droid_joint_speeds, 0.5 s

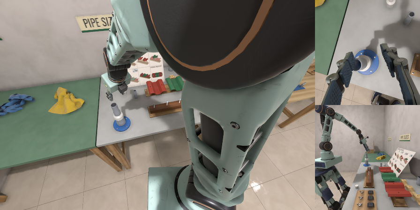R joints -66 11 -30 118 17 26 -18, 429 331 245, 33 30 -89, 67 -75 0, 55. Torso joints 361. Base. Camera -5 133 691, 63 -1 -78, -2 -100 0

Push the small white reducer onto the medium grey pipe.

[0.62, 0.61, 0.34, -0.58, 0.50, -0.06, -0.49, 0.65, 0.000, 0.000, 0.000, 0.000]
